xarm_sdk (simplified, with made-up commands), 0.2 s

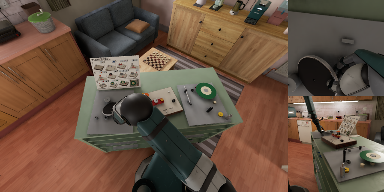R 186 606 73, 8 93 -37, 6 -37 -93, 12, tips 19 42 122, 24 72 126, 7 67 125. Base. Head 32 58. Camera -1 210 903, 45 28 -85, 53 -85 0
arm.set_servo_cartesian([186.2, 605.7, 73.3, -111.8, -4.9, -2.9])
arm.set_gripper_position(107)
arm.move_thumb(19.1, 42.2, 122.2)
arm.move_index(23.8, 71.6, 125.6)
arm.move_middle(6.5, 67.2, 125.5)
base.move(0.0, 0.0, 0.0)
head.move(32.0, 58.0)

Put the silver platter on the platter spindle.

arm.set_servo_cartesian([189.5, 610.2, 72.9, -112.5, -4.7, -3.4])
arm.set_gripper_position(96)
arm.move_thumb(19.1, 42.8, 122.1)
arm.move_index(24.4, 71.3, 126.1)
arm.move_middle(7.6, 64.2, 124.5)
head.move(32.2, 58.0)
